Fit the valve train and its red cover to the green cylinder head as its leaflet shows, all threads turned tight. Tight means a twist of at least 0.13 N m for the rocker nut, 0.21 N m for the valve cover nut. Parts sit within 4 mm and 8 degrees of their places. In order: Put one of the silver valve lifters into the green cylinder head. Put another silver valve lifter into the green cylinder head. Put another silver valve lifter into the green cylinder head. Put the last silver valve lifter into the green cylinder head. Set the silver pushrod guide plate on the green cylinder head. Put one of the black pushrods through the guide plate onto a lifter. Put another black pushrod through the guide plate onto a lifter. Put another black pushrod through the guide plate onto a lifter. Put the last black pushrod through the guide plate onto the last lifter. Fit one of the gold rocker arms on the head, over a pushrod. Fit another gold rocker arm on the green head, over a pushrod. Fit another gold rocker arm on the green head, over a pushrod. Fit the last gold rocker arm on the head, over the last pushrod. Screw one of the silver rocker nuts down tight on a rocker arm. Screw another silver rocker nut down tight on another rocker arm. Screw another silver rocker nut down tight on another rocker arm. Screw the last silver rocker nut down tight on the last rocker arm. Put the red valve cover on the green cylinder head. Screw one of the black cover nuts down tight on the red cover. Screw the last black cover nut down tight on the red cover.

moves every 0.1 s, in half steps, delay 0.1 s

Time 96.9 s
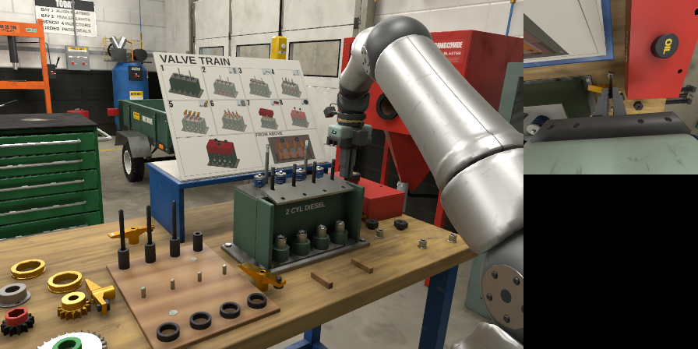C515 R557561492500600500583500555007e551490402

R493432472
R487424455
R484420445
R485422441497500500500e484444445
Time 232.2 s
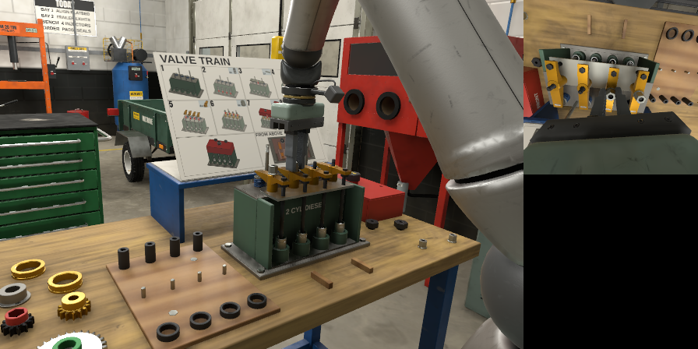C515 R520547442500600501428501430026e523461356

hold
R500500500500492500500
R500500500500454500500
R500500500500414500500
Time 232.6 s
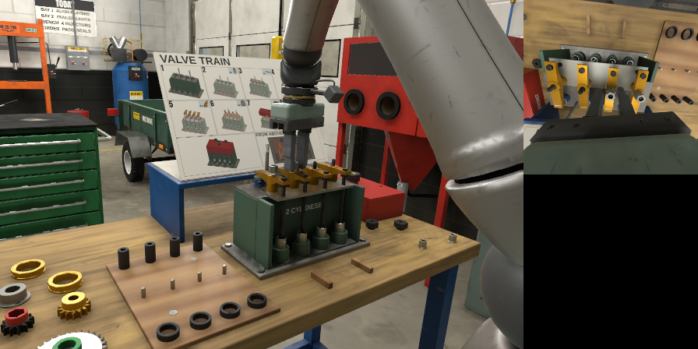C515 R519547442500600501429501429025e524460356

R500500500500396500500
R500500500500392500500
R500500500500394500500
R502500501501394498500
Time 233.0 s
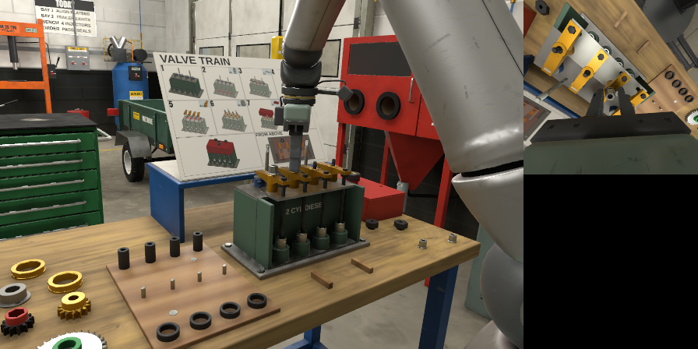C515 R519547442500600501496501400025e530458357

R500500500501394498500
R499500502498394499500
R499500502498392499500
R500500500500392500500
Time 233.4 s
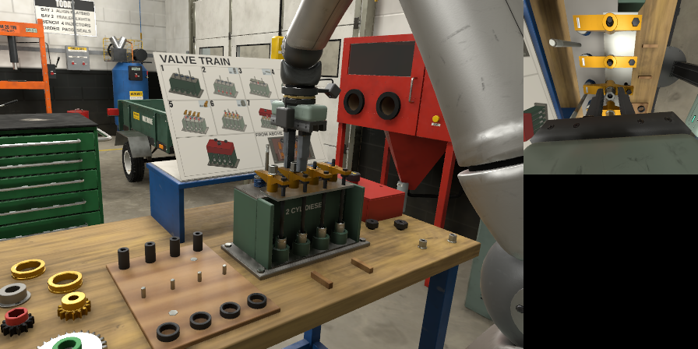C515 R519547442500600501570501429025e535457359

R501498498500394500500
R500500500501394498500
R499500502501394498500
R500500500498394499500
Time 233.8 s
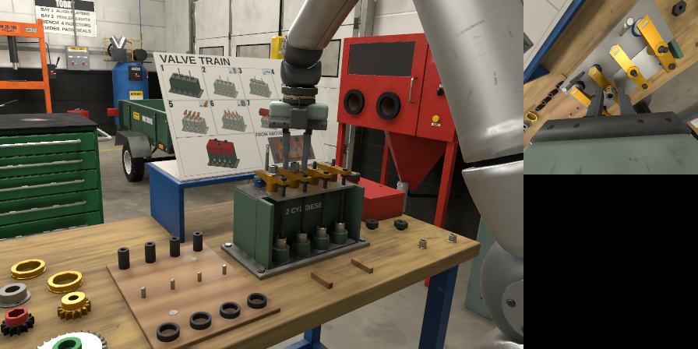C515 R519547442500600501600500504025e540456360

R500500500498392499500
R498500499500392500500
R501500498501394498500
R500500500501394498500
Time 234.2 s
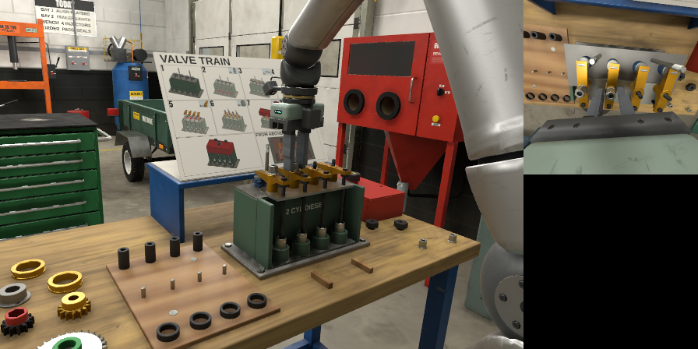C515 R519547442500600501565500576025e544455361

R500500500498392499500
R500500500498400499500e508500503
R500500500500434500500
R498500499500470500500
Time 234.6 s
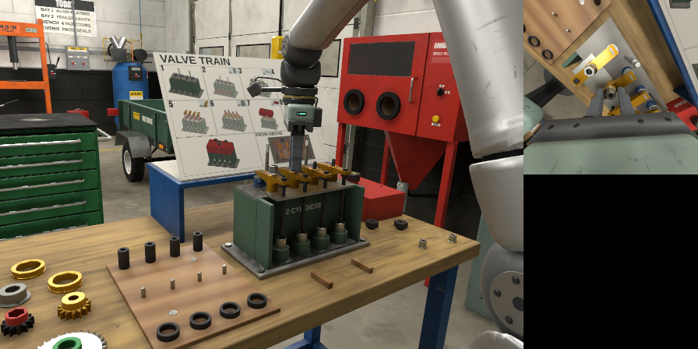C515 R519547442500600500490500599025e547455362

R500500500500490500500
hold
hold
R502500501500500500474
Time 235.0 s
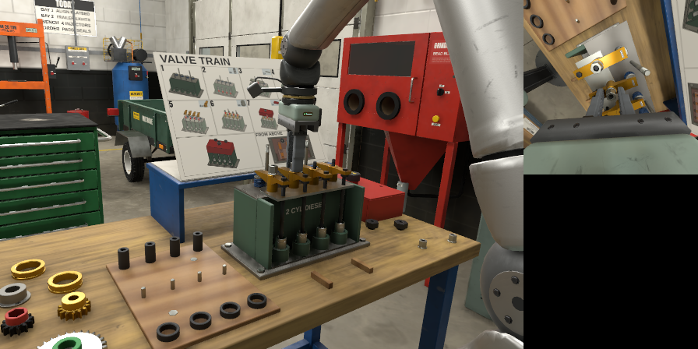C515 R519547442500600501476499597025e547455362

hold
R501500498
hold
R501500498500508500500
R501500498500546500500
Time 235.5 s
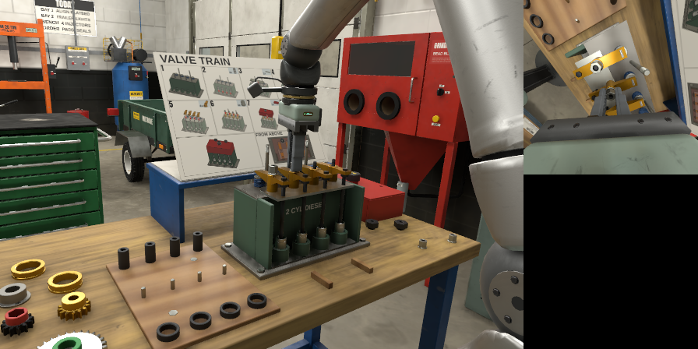C515 R519547442500600501476499597015e547455362

R501500498500586500500
R501500498500602500500
R501500498502606501500
R501500498502608501500
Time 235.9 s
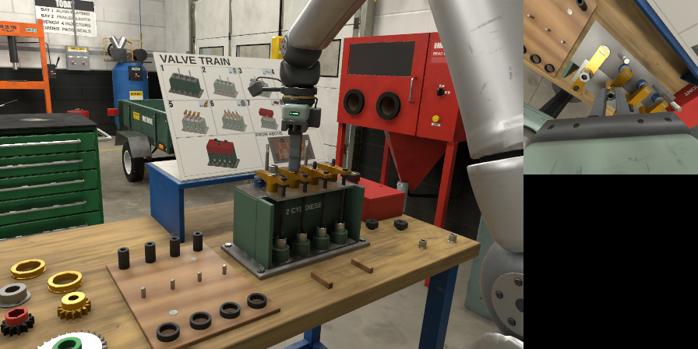C515 R519547443500600501529499596015e545455362

R501500498500606500500
R501500498499606502500
R501500498499608502500
R501500498500608500500
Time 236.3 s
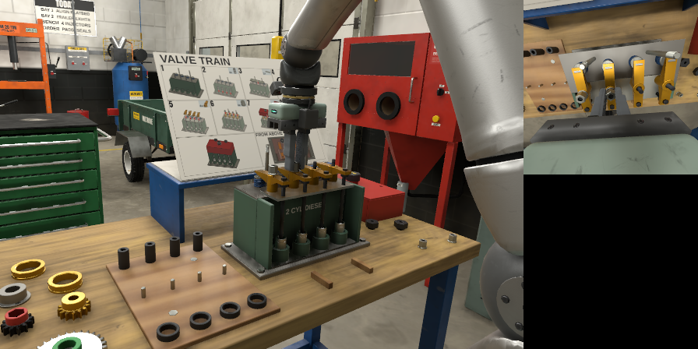C515 R519547443500600501589500545015e542456360

R501500498500606500500
R500500497500606500500
R500500497502606501500
R500500497500606503500e476506492
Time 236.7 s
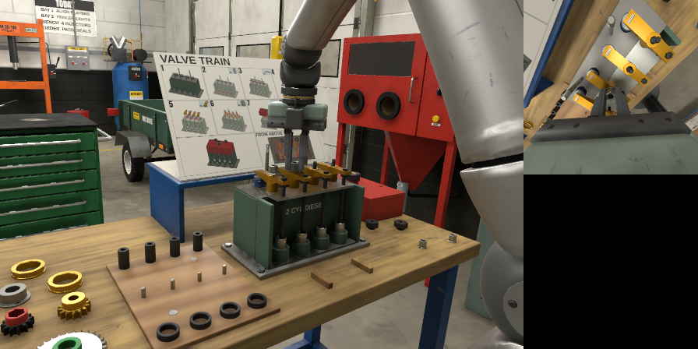C515 R519547443501600501594500465015e538456359

R500500497500606503500
R500500497500606500500
R500500497500604500500
R498500499502590501500
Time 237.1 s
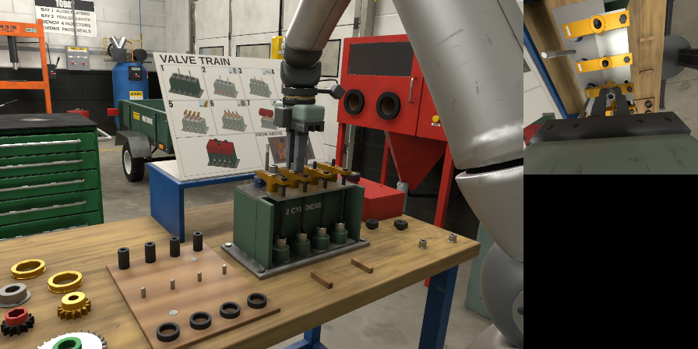C515 R520547443500600501540501408015e532458358

R498500499502572501500
R500500500499542502500
hold
hold
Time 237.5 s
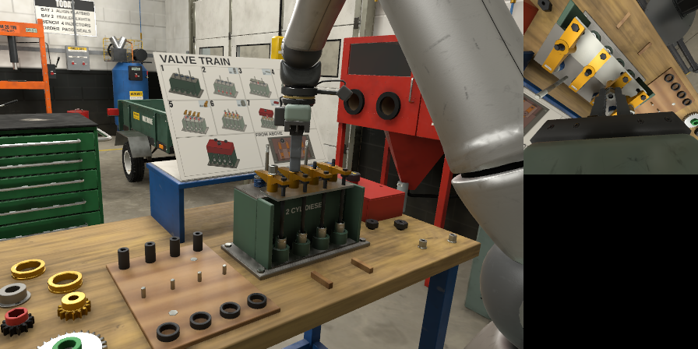C515 R519547442500600500489500401016e529459357

R500500500502502501510
hold
hold
hold
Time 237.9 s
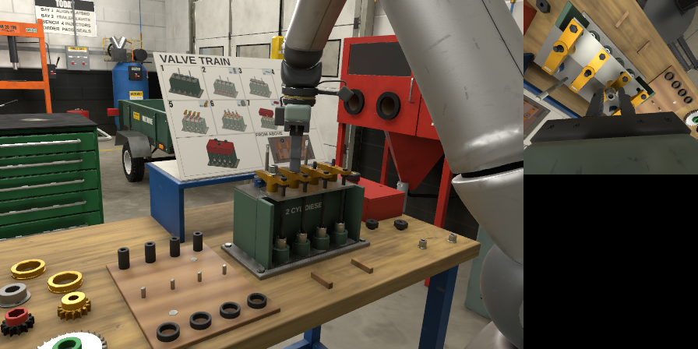C515 R520547442500600501487501401026e529459357

hold
hold
R504478498500498500500
R515460497500492500500
R546468495501470498500
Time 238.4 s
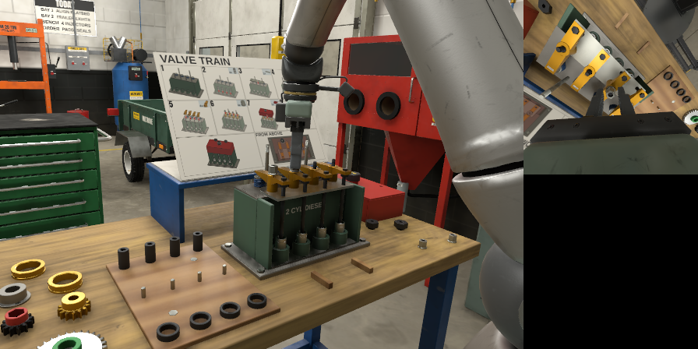C515 R520544442499600501489501401026e530458356

R576486493498446499500
R596494490498436499500
R601498489500432500503
R598504490500430500500
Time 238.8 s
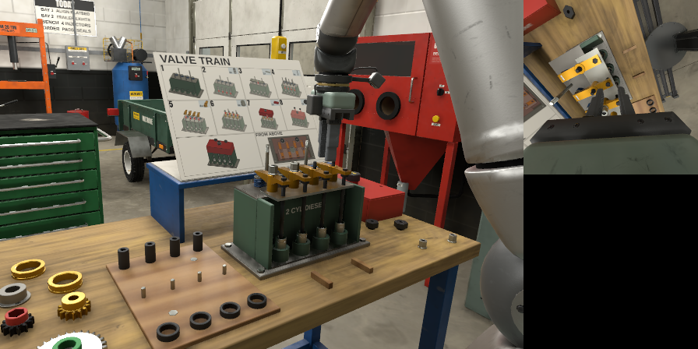C515 R538540440500600501529501404026e539454354

R595510494498430499500
R588518500498430499500
R586526506501430498500
R581538509501430498500
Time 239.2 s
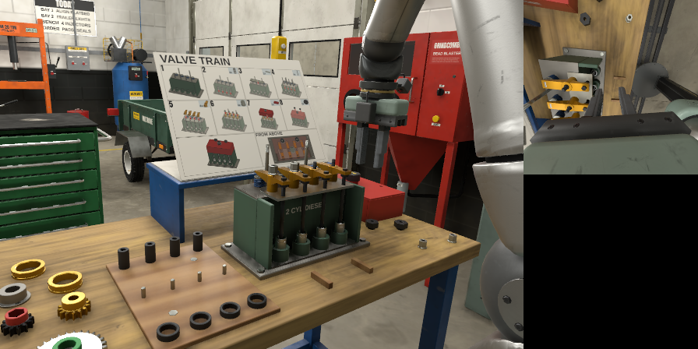C515 R558543440500600500574501433029e548452355

R576548515498430499500
R571558522498430499500
R569566525500430500503
R565572527500430500500
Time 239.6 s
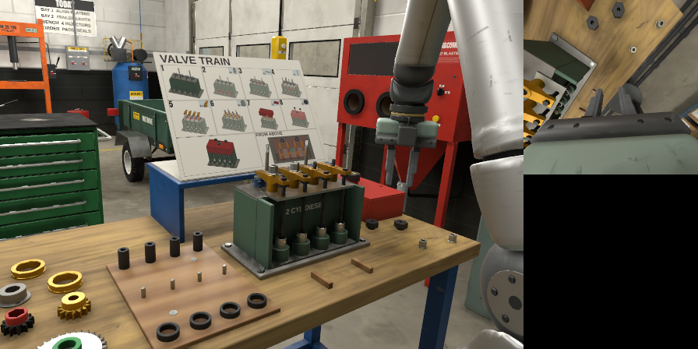C515 R575555443500600500598500481031e553455364

R563578530500430500500
R560578531501430498500
R558572529503434500500
R547560524502446501500
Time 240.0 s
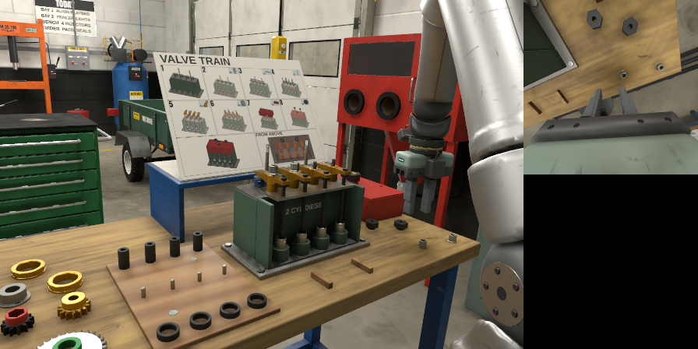C515 R589572450500600500594500534032e561463378

R534544518500460500500
R517522511501478498500
hold
hold
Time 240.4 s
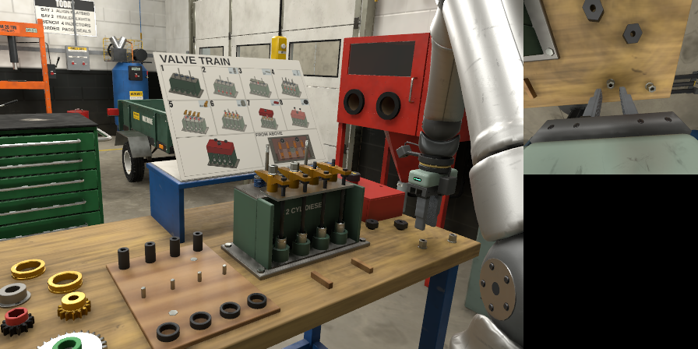C515 R596580453500600500583500556032e568469385

R500500500500500500500
hold
R500502500
R498514499500498500500
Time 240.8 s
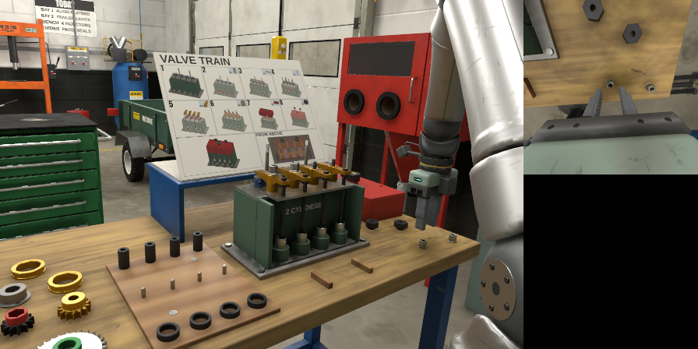C515 R596580453500600500583500556032e568469385

R498530499
R500536500500498500500
R500536500
R500532500
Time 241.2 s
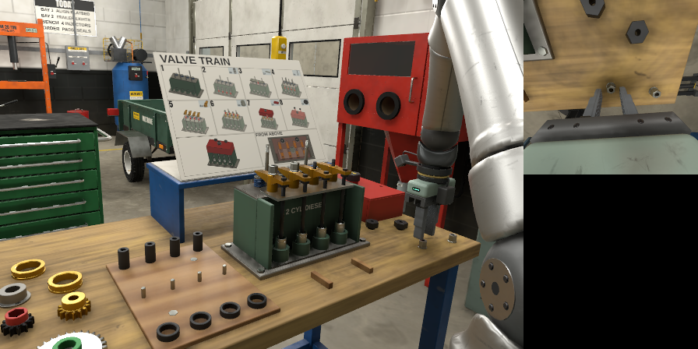C515 R595587453500600500582500558032e568471387

R500528500
R500516500e494508511
R500504500500500500468
hold
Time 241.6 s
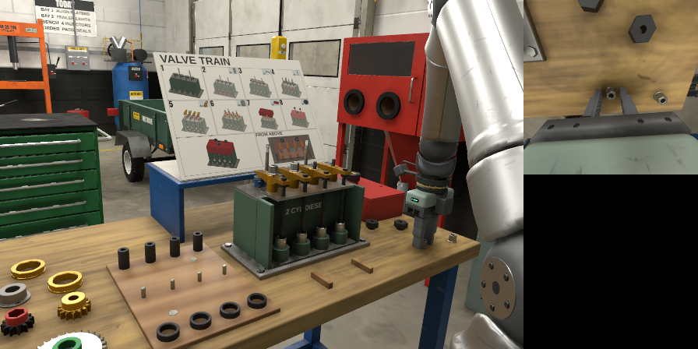C515 R595591453500600500582500558032e568474390

hold
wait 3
R500498500
R499478502
R494456501500496500500
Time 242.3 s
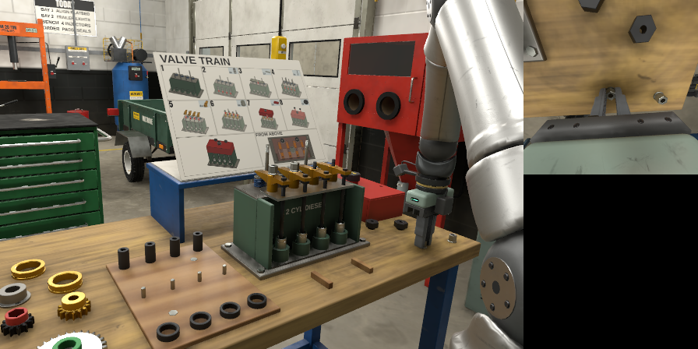C515 R595591453500600500582500558015e568474390

R481442498500476500500
R466436499500454500500
R454432498500442500500
R450428497500436500500
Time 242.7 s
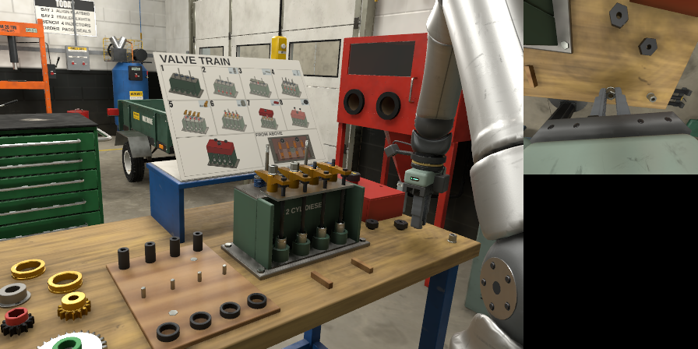C515 R590577453500600500565500576015e567468384

R447426497500436500500
R447426497500436500500
R444426497498436499500
R441426498497436500500
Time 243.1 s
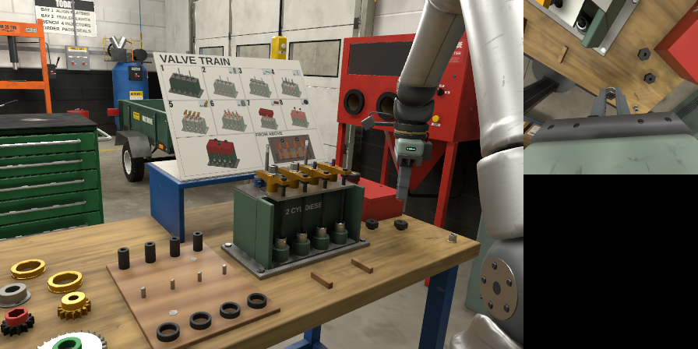C515 R578561452500600501521499598015e565460374

R437430497499436502500
R435436496500436500500
R432446496500436500500
R431454498500434500500
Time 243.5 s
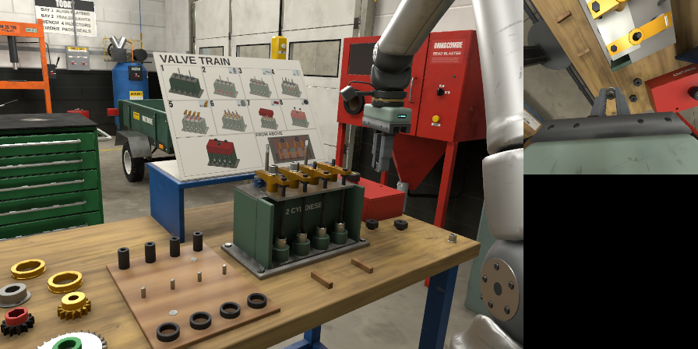C515 R564546452500600500471500596015e563456367

R431466498499434502500
R430474497500436500500
R425482496500436500500
R418486495499436502500
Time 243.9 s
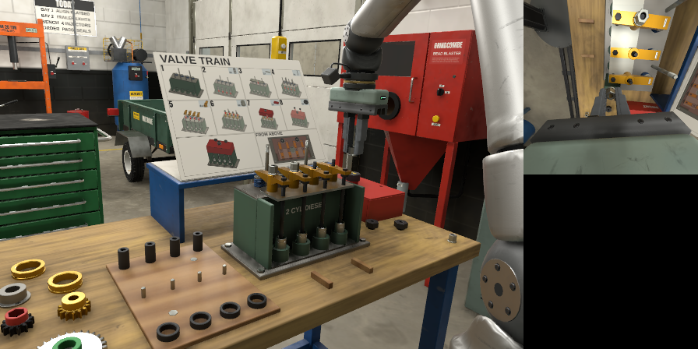C515 R548539451501600500428500569015e561455365

R421494498499440502500
R431502498502450501500
R455514496502468501500
R481524498500486500500
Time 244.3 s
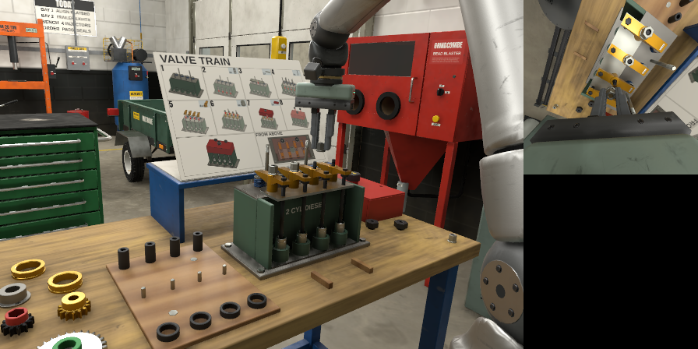C515 R532538450500600500406500534015e558456366

R496516502
R500504500
hold
R500500500
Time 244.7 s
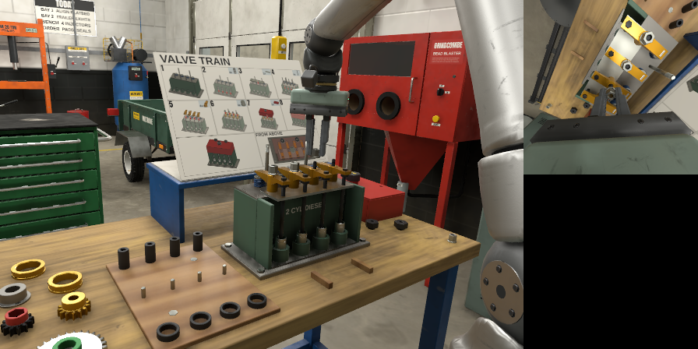C515 R531541450500600500405500531015e557456367

hold
R500504500
R502508501
R502512501
R500512500
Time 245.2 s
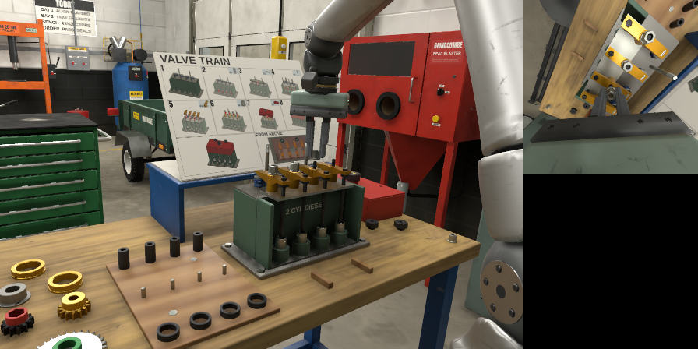C515 R531542450500600500405500531015e557457368

R500510500
R500510500
R500510500
R500510500
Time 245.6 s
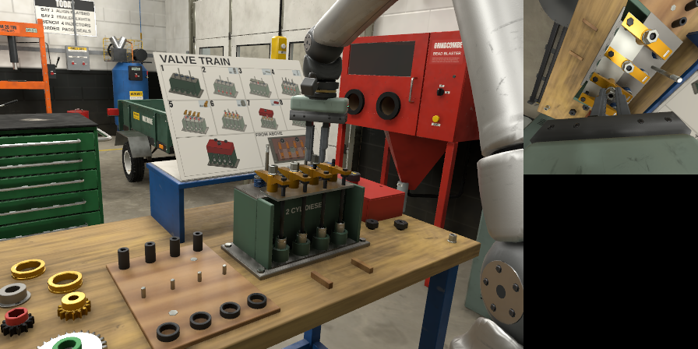C515 R531544450500600500405500531015e557457368

R500510500
R500510500
R500500500
hold
hold
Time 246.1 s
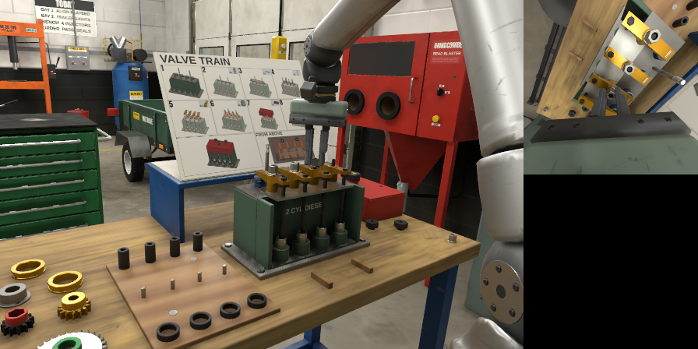C515 R531546450500600500405500531015e557457369

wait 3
R502500501500508500500
R502500501500544500500
R500502500500582500500
R500502500500600500500
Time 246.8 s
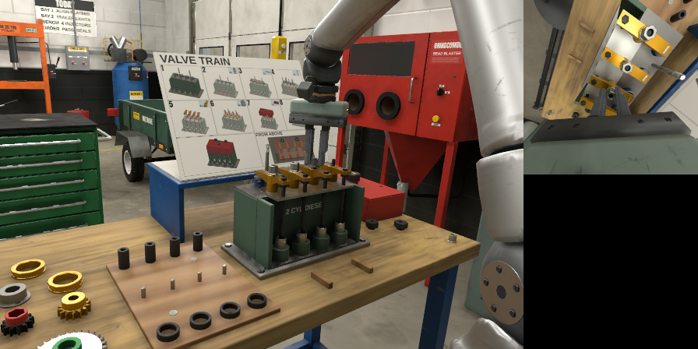C515 R531546450500600500410500544015e557457369

R500502500500604500500
R500502500500604500500
R502502501500604500500
R500502500500602500500
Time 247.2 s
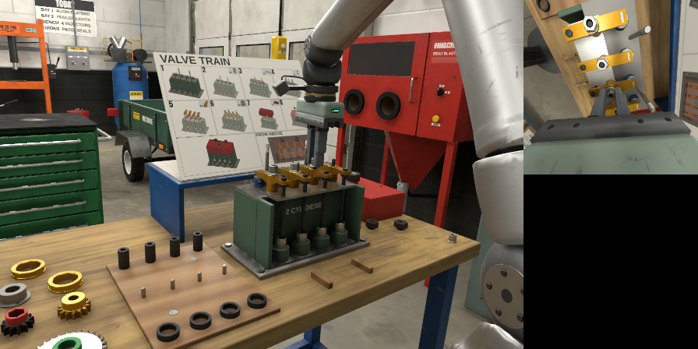C515 R531546450500600500468500595015e553457367

R500502500500602500500
R500502500500604500500
R500502500500604500500
R500502500500604500500
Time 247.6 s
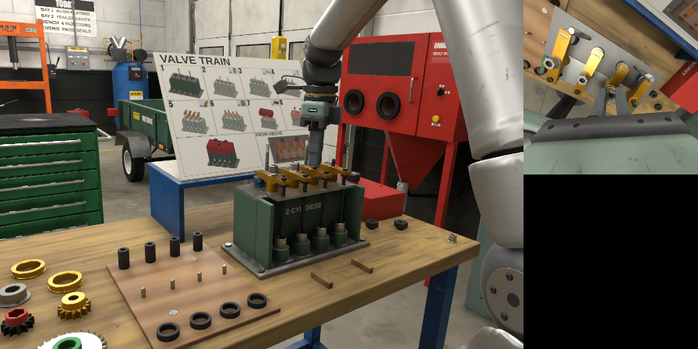C515 R531546450500600500546500589015e549457367

R500502500500602500500
R500502500500602500500
R500502500500604500500
R500502500500604500500
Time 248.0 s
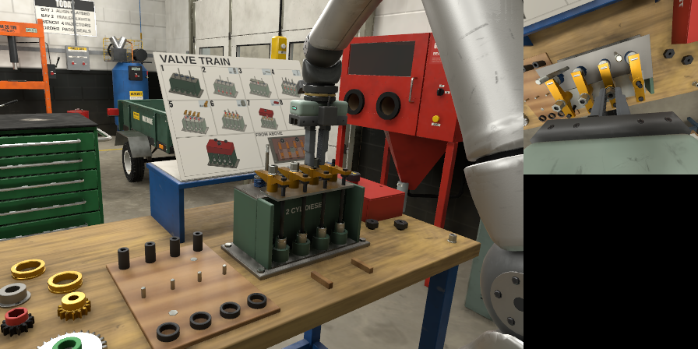C515 R531546450500600500595500530015e545457366

R500502500500602500500
R500502500500602500500
R500502500500604500500
R500502500500604500500
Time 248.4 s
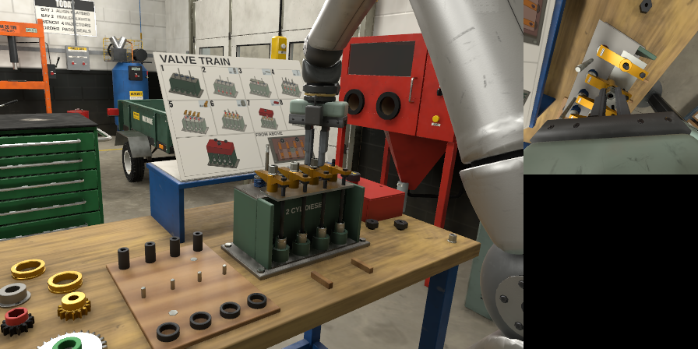C515 R531546450500600500588500453015e541458365

R500502500500602500500
R500502500500602500500
R500502500500604500500e471508495
R500502500500604500500
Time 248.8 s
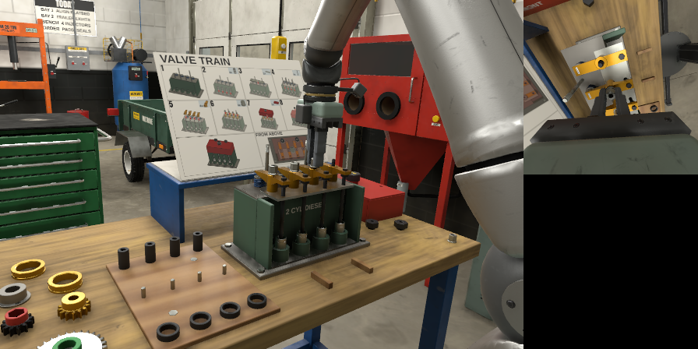C515 R531546450500600500527500404015e537459364

R500502500500602500500
R500502500500602500500
R500502500501598498500
R500502500500564500500
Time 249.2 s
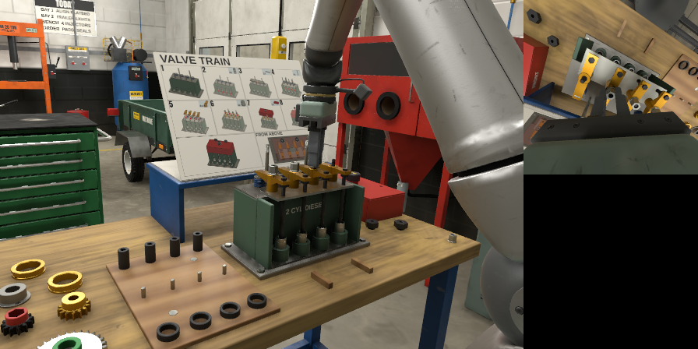C515 R531546450500600500450500413015e531461364

R500502500500530500510
hold
R500500500500494500500
R500500500500456500500
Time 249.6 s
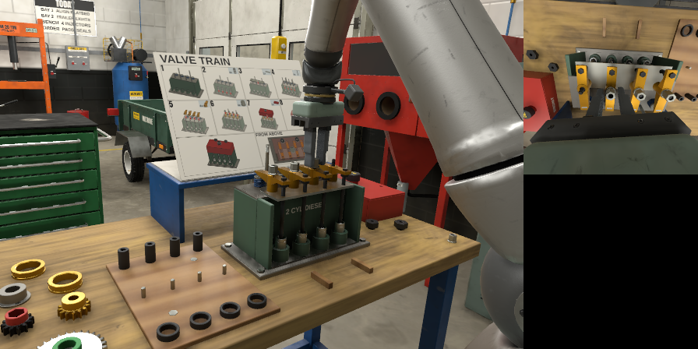C515 R531546450500600500426500433025e528462363

R500500500500416500500
R500500500500400500500
R500500500500396500500
R500498500500396500500
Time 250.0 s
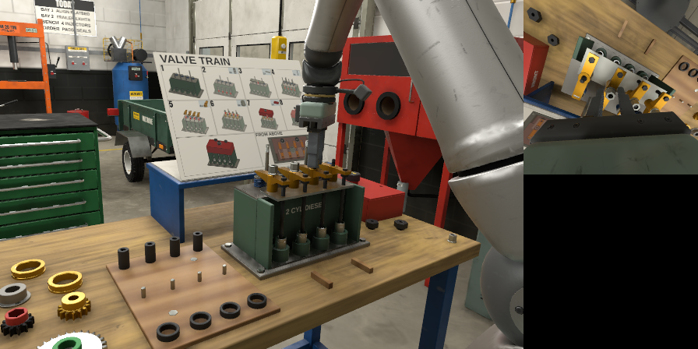C515 R531546450500600500470500405025e532460364

R500498500500398500500
R500500500500398500500
R500500500500396500500
R500500500500396500500
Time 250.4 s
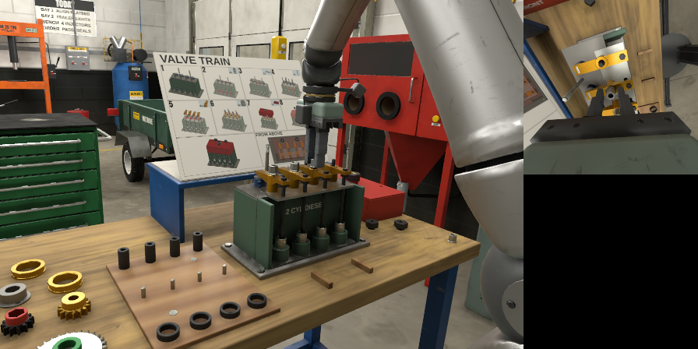C515 R531546450500600500547500412025e538459364

R500500500500398500500
R500500500500398500500
R500500500500398500500
R500500500498396499500
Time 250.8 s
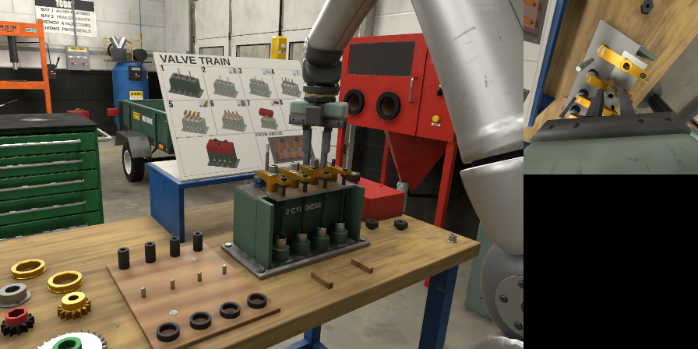C515 R531546450500600501596500472025e543458365

R500500500498396499500
R502500501500398500500
R502500501500398500500
R500500500500396500500
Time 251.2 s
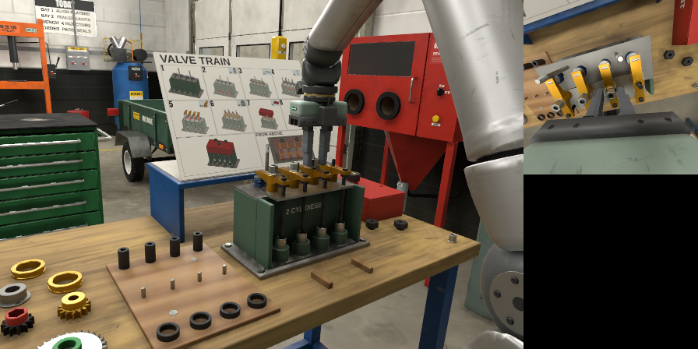C515 R531546450500600500587500550025e547457366

R500500500500396500500
R501500498500398500500
R500500500500398500500
R500500500500398500500
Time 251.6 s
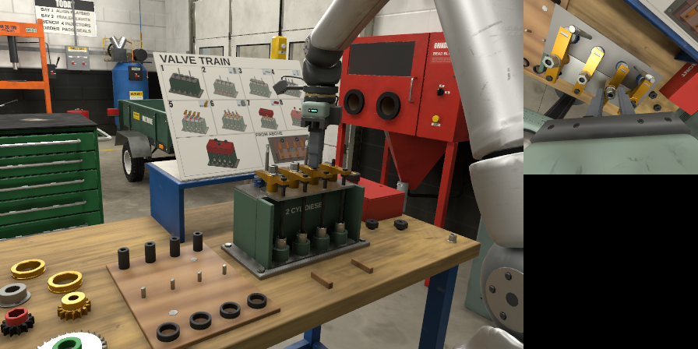C515 R531546450500600500525500597025e551457367

R500500500500396500500
R500500500500396500500
R500500500500398500500
R500500500500398500500
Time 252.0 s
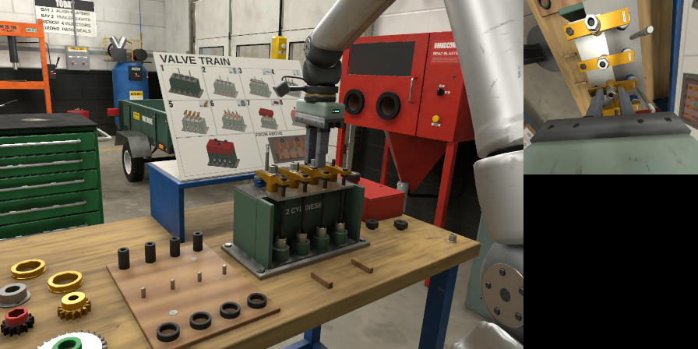C515 R531546450500600500448500585025e555457368

R500502500500404500500
R500502500500436500500
R500500500500470500500
R498500499500490500500
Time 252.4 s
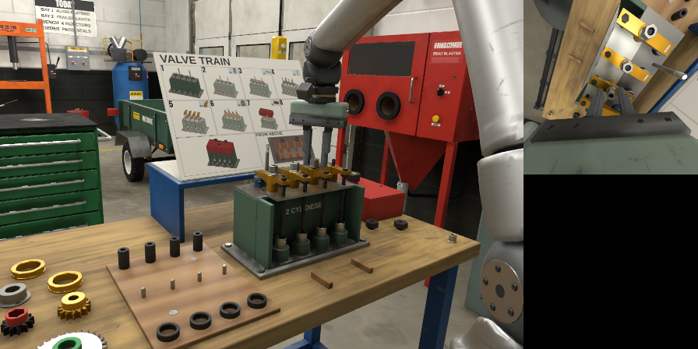C515 R531546450500600500406500535025e558457369

R500500500500498500500
hold
R500500500500500500474
hold
